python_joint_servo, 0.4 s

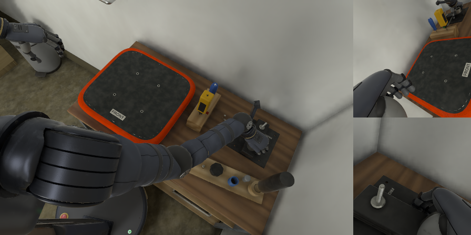R joints 17 23 36 49 -29 -56 87, 403 -692 22, 21 -8 -97, -36 -93 0, 53, tips 15 11 125, 21 79 126, 4 79 125, -12 78 122, -28 77 109. L joints 21 39 -23 125 60 -77 -11, 440 131 300, 6 -9 -99, -54 84 -10, 61, tips 15 -9 125, 21 -85 126, 4 -85 125, -12 -86 122, -27 -88 109. Torso joints 839. Base. Camera 23 -361 902, 43 3 -90, 19 -98 6
right.servo_j([0.294, 0.405, 0.636, 0.861, -0.499, -0.973, 1.526])
right.gripper.move(0.053)
right.move_thumb(0.015, 0.011, 0.125)
right.move_index(0.021, 0.079, 0.126)
right.move_middle(0.004, 0.079, 0.125)
right.move_ring(-0.012, 0.078, 0.122)
right.move_little(-0.028, 0.077, 0.109)
left.servo_j([0.360, 0.685, -0.406, 2.185, 1.050, -1.348, -0.194])
left.gripper.move(0.061)
left.move_thumb(0.015, -0.009, 0.125)
left.move_index(0.021, -0.085, 0.126)
left.move_middle(0.004, -0.085, 0.125)
left.move_ring(-0.012, -0.086, 0.122)
left.move_little(-0.027, -0.088, 0.109)
torso.move(0.839)
base.move(0.000, 0.000, 0.000)

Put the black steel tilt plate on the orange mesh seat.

right.servo_j([0.296, 0.404, 0.636, 0.858, -0.501, -0.974, 1.531])
right.gripper.move(0.034)
right.move_thumb(0.020, 0.067, 0.102)
right.move_index(0.020, 0.049, 0.117)
right.move_middle(0.004, 0.063, 0.121)
right.move_ring(-0.012, 0.072, 0.121)
right.move_little(-0.028, 0.075, 0.109)
left.servo_j([0.361, 0.684, -0.407, 2.185, 1.048, -1.349, -0.193])
left.move_index(0.021, -0.086, 0.126)
